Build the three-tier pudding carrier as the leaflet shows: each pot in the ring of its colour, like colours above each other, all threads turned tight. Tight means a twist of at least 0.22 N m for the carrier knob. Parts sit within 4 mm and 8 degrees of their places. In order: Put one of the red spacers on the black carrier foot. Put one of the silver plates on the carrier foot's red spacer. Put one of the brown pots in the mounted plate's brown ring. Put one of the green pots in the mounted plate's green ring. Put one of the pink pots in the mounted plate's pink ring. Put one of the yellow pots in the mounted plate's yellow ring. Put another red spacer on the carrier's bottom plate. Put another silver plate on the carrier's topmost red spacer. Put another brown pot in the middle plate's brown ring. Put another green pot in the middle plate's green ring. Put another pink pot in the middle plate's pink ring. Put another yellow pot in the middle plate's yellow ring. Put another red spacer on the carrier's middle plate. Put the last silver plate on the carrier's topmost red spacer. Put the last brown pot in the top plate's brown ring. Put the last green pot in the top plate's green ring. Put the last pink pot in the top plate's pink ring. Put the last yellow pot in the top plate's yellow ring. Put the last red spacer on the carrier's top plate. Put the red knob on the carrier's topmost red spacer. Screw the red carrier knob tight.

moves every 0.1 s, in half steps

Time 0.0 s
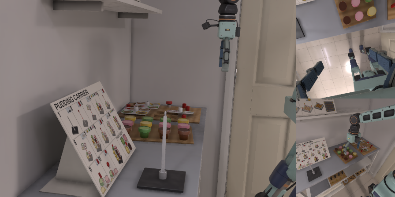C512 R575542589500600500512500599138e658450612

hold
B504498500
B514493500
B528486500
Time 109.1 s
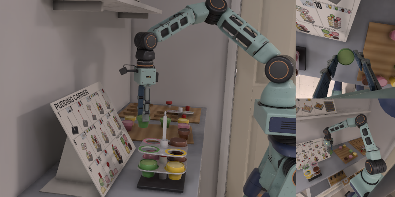C512 R499586571500600500468500595053e567484618

R496480397e473508446
R496480397500498500500e475510444
R494480397e474512440
R494480397498498502500e476514438
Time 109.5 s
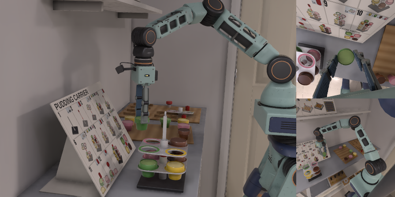C512 R498582548501600500467500594053e561486605

R494480395498498502500e479516435
R496480397498498500500e480518430
R496480399498498500500e480520430
R498480398
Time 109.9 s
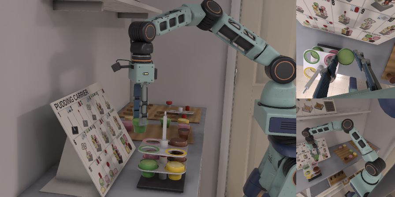C512 R496578526501600500466500594053e556490590

R500480396500498502500
R504480397500496500500
R513480400
R525486411498498502500
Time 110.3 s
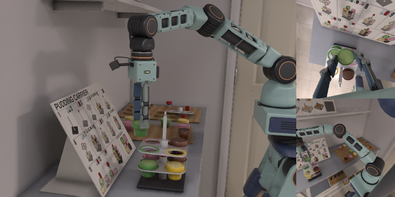C512 R498573503501600500464500593053e555496571

R541498429e507504462
R538512456e503502485
R522524479e499504494
R507522495e496504499
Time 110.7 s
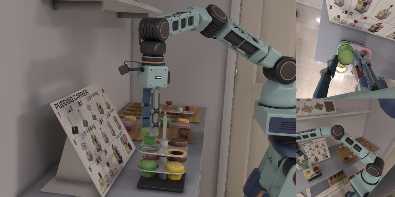C512 R505577495500600500463499593053e556496566

hold
hold
hold
R498516500
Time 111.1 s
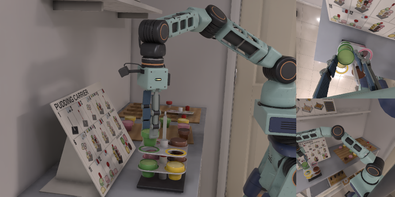C512 R505578495500600500463500593053e556497566

R498532500
R498542500
R498542500
R500534500
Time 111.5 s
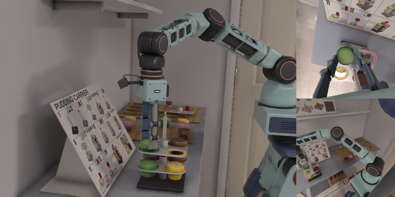C512 R505587495500600500463500593053e554499566

R500524500500500500514
hold
R502502500
hold
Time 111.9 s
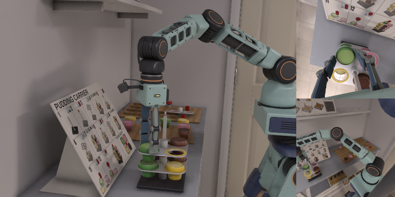C512 R505589495500600500463500593067e554501566

R500496500
R499482504
R497464515
R492454544500504500500
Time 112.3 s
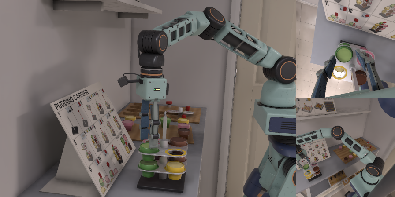C512 R504583497500600500464500593067e555498567

R486458576500508500500e506464560
R482472595500510498500e504468573
R482490603500510498500e506470574
R482502603502510500500e508476572
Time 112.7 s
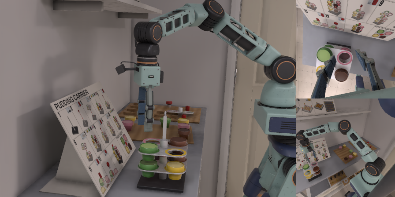C512 R501579519500600500471500596067e556490582

R482508603502512500500e507484568
R482512603500512500500
R482514603500512500500
R482514603502510498500
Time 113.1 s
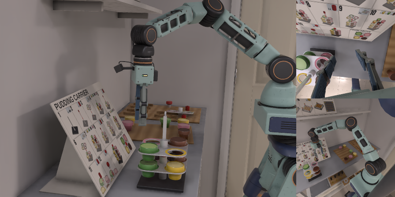C512 R497581541500600500480500598067e559486597

R481514602502510498500e509500555
R480514604502512500500e511502557
R480514606500512500500
R480514606500510500500
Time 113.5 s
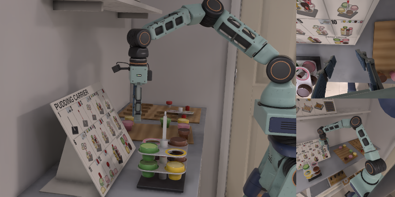C512 R492584564500600500488500599067e562486609

R482514603502510500500
R482514603502512500500
R482514603500512500500e509512547
R482514605500510500500e510516549
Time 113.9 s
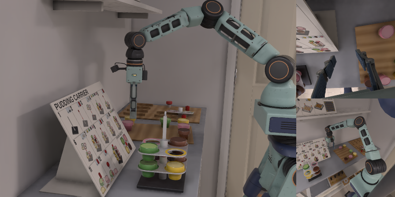C512 R488587587500600500496500600067e564488619

R482514605500510500500e508518543
R482514603502512500500e505520538
R481516602502512500500
R482518603500512502500
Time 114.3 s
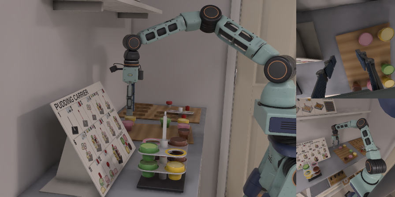C512 R484591610501600500505500600067e565493628

R483522599500510502500
R484526593502510500500
R486530576502508500500
R490530553e496530521
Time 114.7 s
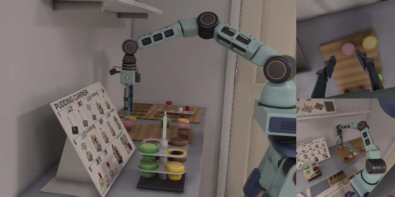C512 R481597629501600500511500599067e564499634

R495524527500502502500
R498516509
hold
hold
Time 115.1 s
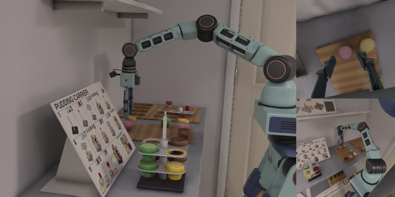C512 R480600631500600500512500599067e564502636

hold
R500510498
R500522498
R500532498
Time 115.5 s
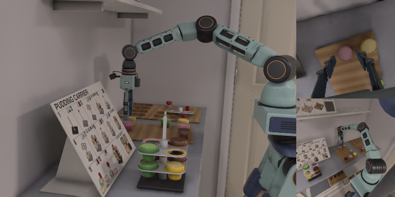C512 R480603631500600500512500599067e564503636

R500536498
R500530498
R500520500
R498508500
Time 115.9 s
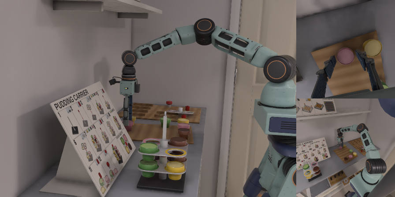C512 R480608631500600500512500599067e562506636

hold
R500500500
R500500500500502500479
hold
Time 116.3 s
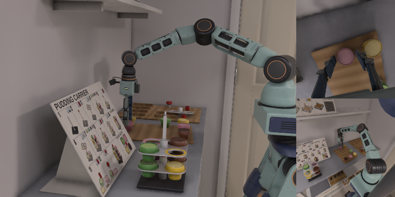C512 R480608631500600500513500599062e562506636

hold
hold
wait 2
R500496500
R501482496500500500490
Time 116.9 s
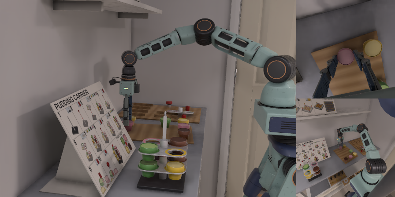C512 R480608631500600500513500599053e562506636

R504464489
R510446466
R513436442
R518442423e511454475
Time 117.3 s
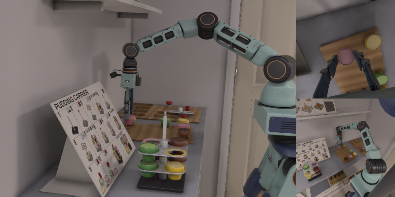C512 R482598623499600500513500599053e565498633

R522454412e509460474
R522464406e506464468
R524470402e503468465
R524476402e501472463
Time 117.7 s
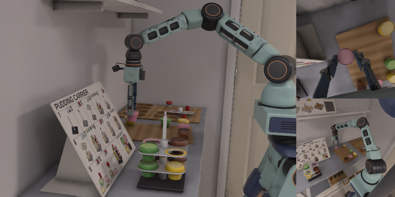C512 R487589603500600500513500599053e566489626

R522480404e499474462
R522480402e498478460
R523480400e498480458
R525478399e498482458
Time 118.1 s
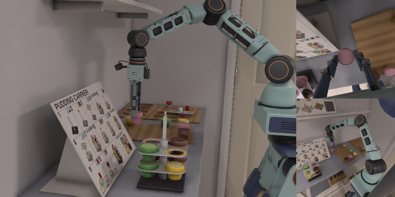C512 R492585581500600500513500599053e566484617

R524478402e496486458
R524480402e495488454
R524480402500502500500e495490452
R524480402e495492452
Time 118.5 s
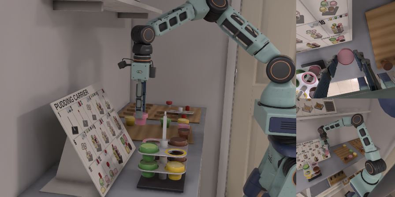C512 R497580560500600501514499599053e565481607

R523478400e494496450
R523480400
R524482402498500500500
R524484402
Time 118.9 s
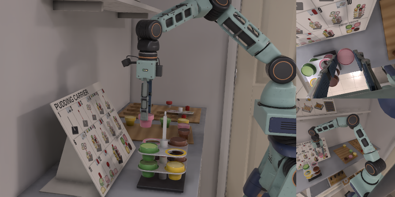C512 R502576538500600501514499599053e564481595

R524488404
R521496410e488514449
R518504423e487518456
R513512451e490514469
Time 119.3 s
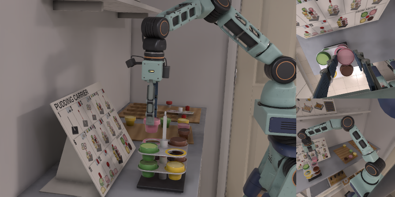C512 R507575518500600501514499599053e562483583

R507516472498502500500
R502510489
hold
hold
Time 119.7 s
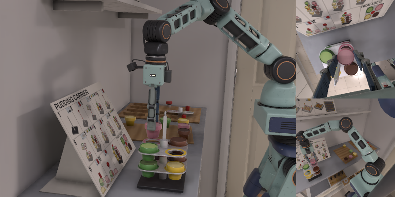C512 R508577515500600500515500599053e561484581

R500516502
R501534504
R500544502
R500542500
